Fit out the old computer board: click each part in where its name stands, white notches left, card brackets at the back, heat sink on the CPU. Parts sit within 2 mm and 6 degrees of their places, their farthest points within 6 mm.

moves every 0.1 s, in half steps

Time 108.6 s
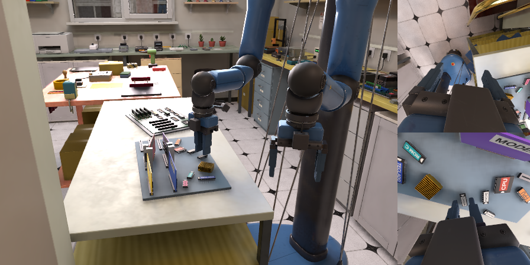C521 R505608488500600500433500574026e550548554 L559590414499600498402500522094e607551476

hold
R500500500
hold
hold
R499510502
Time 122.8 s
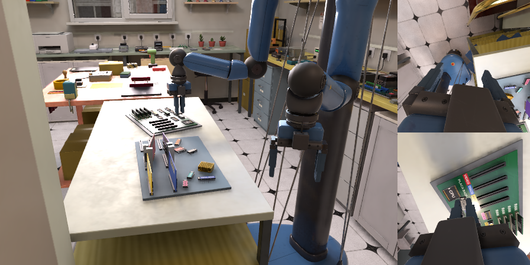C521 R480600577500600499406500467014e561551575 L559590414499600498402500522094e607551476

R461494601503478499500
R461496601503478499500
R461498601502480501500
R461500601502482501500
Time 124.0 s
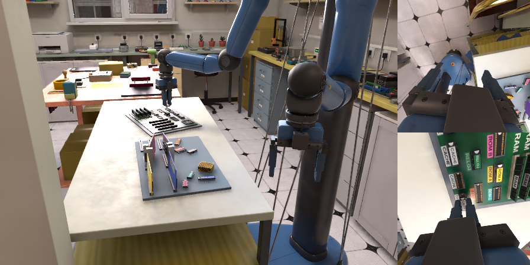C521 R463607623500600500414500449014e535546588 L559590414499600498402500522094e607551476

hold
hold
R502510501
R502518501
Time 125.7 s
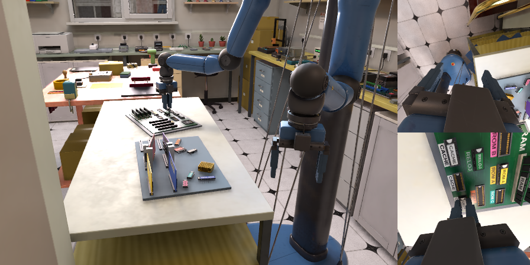C521 R463610623499600500414499449014e535545589 L560590414499600499402499522094e607551476

R502514501
R502508501 L496496502500500500500
R500504500
R500500500
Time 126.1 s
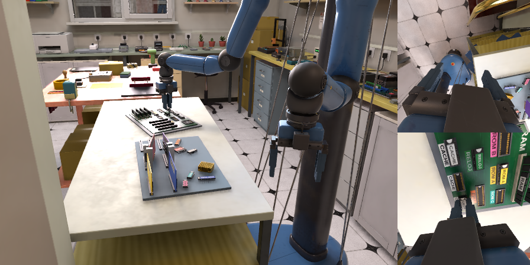C521 R463610623500600500414500449014e535546588 L559590414499600499402499522094e607552476

R500496500 L499500502
hold
R500494500
hold
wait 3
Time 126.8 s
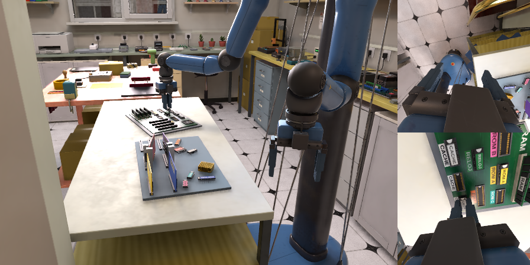C521 R463610623500600500414500449014e535546588 L559589414499600499402500522094e607552476

R502494501500500500510
R502494501500500500509
hold
hold
hold
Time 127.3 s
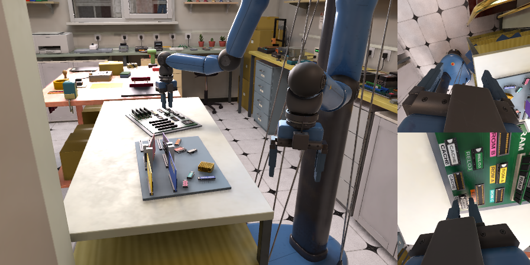C521 R463609623500600500414500449023e535546588 L559590414499600499402499522094e607551476

hold
R499494497
R500480496
R504468482500504500503
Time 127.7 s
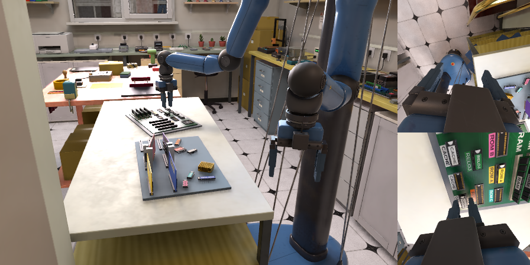C521 R463607623500600500414500449023e536546588 L559590414499600499402499522094e607551476

R512464458500510500500
R519470432500518500500
R524482409500528500500
R527494397500534500500
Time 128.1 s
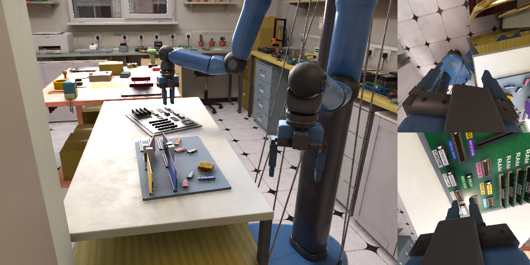C521 R467601608500600500408500462026e542549582 L559590414499600499402499522094e607551476

R526500394498536499500
R526502394498536499500
R529502393498536499500
R529500393498538499500
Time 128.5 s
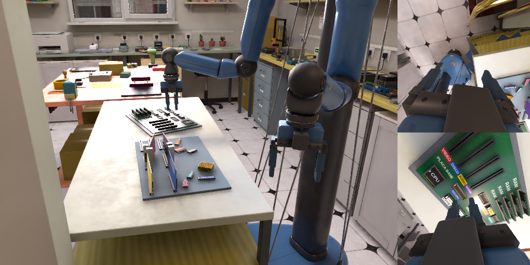C521 R473601585500600500401500488026e552551576 L559590414499600499402500522094e607551476

R526500394499538502500
R526502391499536502500
R527502392498536499500
R526500394498536499500
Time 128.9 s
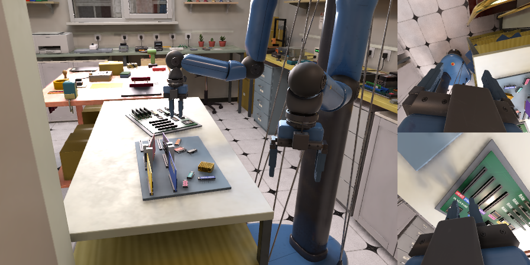C521 R479601561500600501401500517026e558551573 L559590414499600499402499522094e607551476

R527500392498536499500
R527502392498536499500
R526502391497536501500
R526500391497538501500
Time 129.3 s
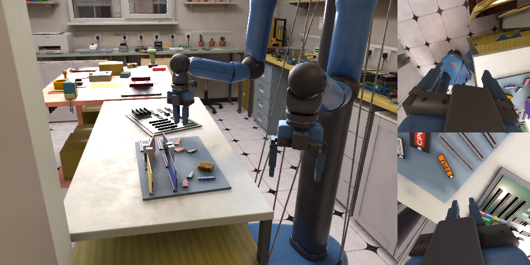C521 R486601537500600500410500543026e557551571 L559590414499600499402500522094e607551476

R526500391498538499500
R526500391498536499500
R526502391498536499500
R526502391498536499500
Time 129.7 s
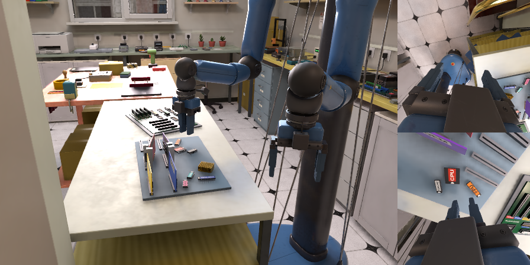C521 R492602514500600500426500567026e553550565 L559590414499600499402499522094e607551476

R526500391499536502500
R527498389499536502500
R527500389498536499500
R526500391498536499500
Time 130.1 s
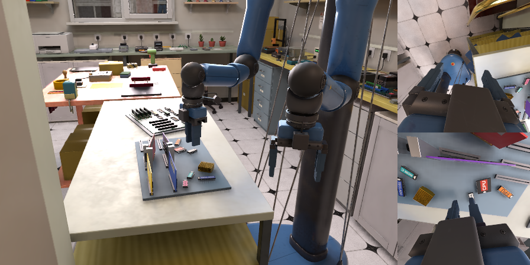C521 R498602490500600501447499585026e547547552 L559590414499600499402499522094e607551476

R526500391498538499500
R527498392498538499500
R527498392498536499500
R524504402499532502500
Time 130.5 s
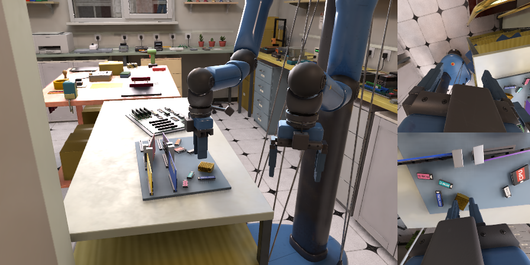C521 R504602466500600501473500596026e542540535 L559590414499600499402499522094e607551476

R520512418499524502500
R514518443498516499500
R507524469
R503524488
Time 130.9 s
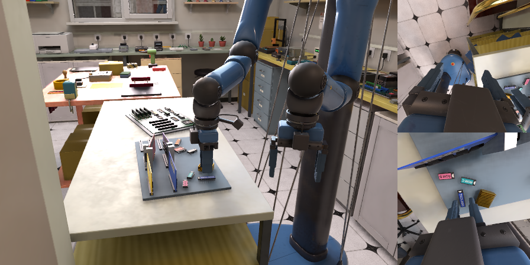C521 R507605453500600501485499599026e540532523 L559590414499600499402499522094e607551476

R499516497
R498506499
hold
hold
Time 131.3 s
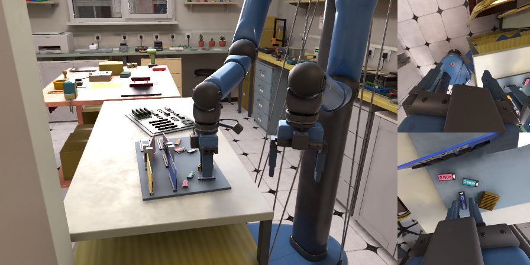C521 R507608452500600500485500599026e540531522 L559590414499600499402499522094e607551476

hold
R500510500500504500500
R501520498500506500500
R499518497
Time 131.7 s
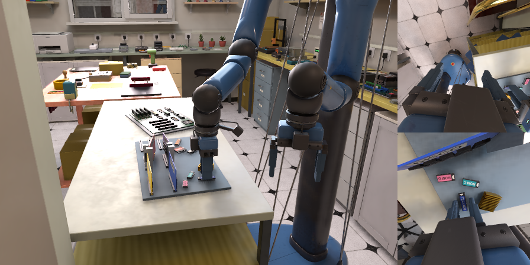C521 R508610452500600500488500599026e540530522 L559590414499600499402499522094e607552476

R498512499
hold
hold
R502498501499500502474
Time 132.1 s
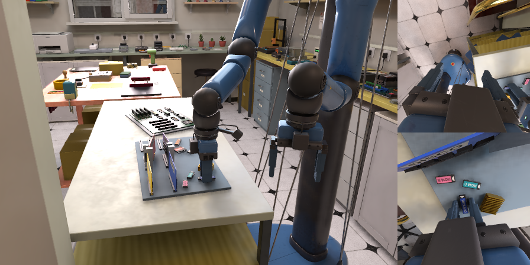C521 R507612451500600500488500599026e539530521 L559590414499600499402499522094e607551476

R502500501
hold
hold
hold
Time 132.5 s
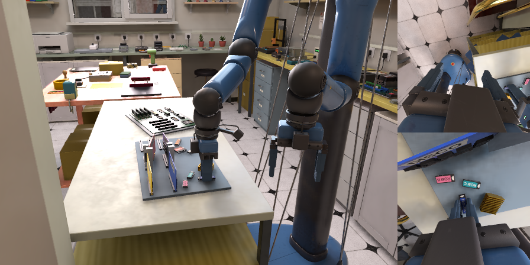C521 R507612451500600500488500599014e540530521 L559590414499600499402499522094e607551476

hold
hold
hold
R499484502
R497468508497496501500
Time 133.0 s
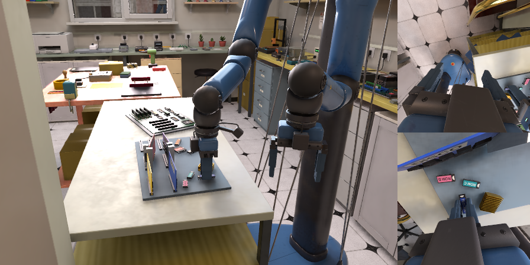C521 R507610452499600499487501599014e540531522 L559590414499600499402499522094e607552476

R493460526497488501500
R490460546499482502500
R485472566500474500500
R481490583502466501500
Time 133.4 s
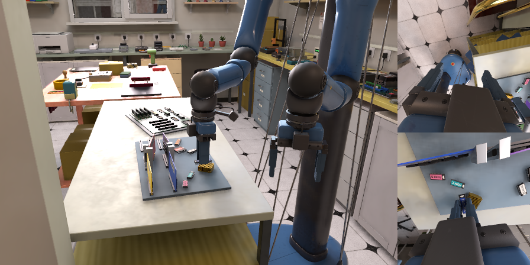C521 R504603463499600498471502596014e542538533 L559590414499600499402499522094e607551476

R480498589502462501500
R478500588502462501500
R478500588502462501500
R480500589502462501500
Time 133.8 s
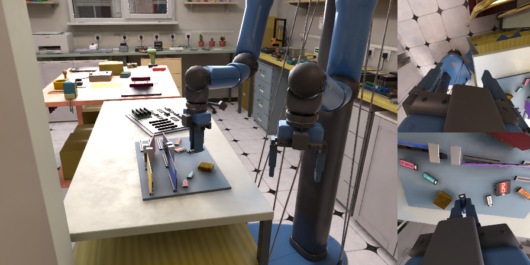C521 R500602483499600498445501583014e546546548 L559590414499600499402499522094e607551476

R480500589502462501500
R478500588502462501500
R478500588502462501500
R478500588502464501500
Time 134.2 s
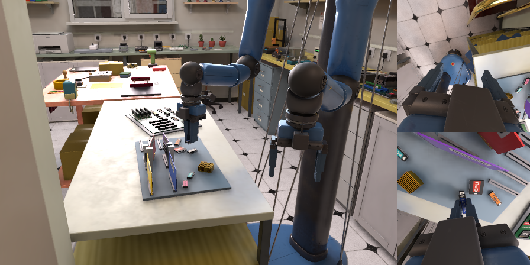C521 R495602502499600498423501564014e550549560 L559590414499600499402499522094e607551476

R478500588502464501500
R479500586503462502500
R479500586503462502500
R480500589502462501500
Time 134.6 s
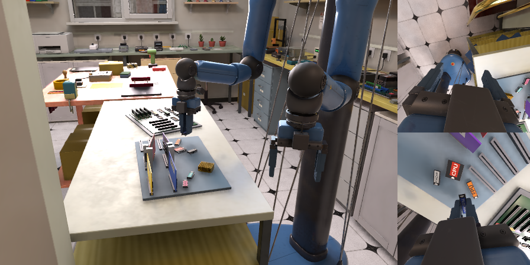C521 R491602519498600498410499543014e555551568 L559590414499600499402499522094e607551476

R480500589502462501500
R478500588502462501500
R478500588502462501500
R479500586503462502500
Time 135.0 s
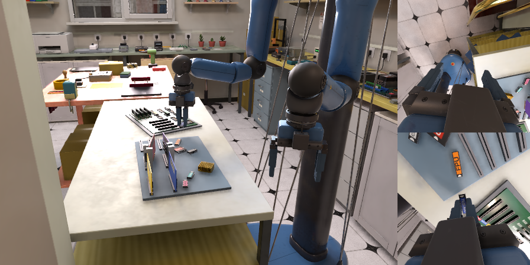C521 R485603542499600498401499511014e560551572 L559590414499600499402499522094e607551476

R479500586503462502500
R478500588502462501500
R478502588503464499500
R479504586504464498500
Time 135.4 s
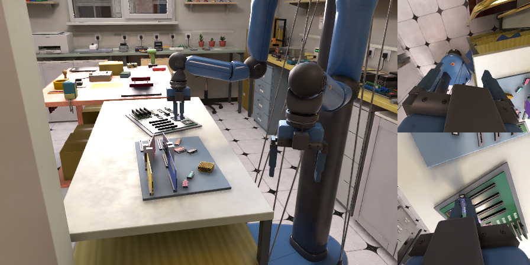C521 R481603561499600499402499483014e560551574 L559590414499600499402499522094e607551476

R479504586502462497500
R478504585501462498500
R480504577502468501500
R484506563502474501500
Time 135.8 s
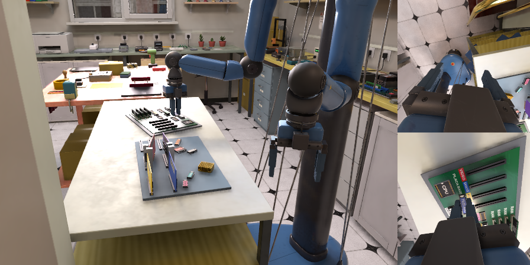C521 R476604579500600499409500458014e556551575 L559590414499600499402499522094e607551476

R489510545502480501500
R494514529502486501500
R497512517
R497508505500496500500
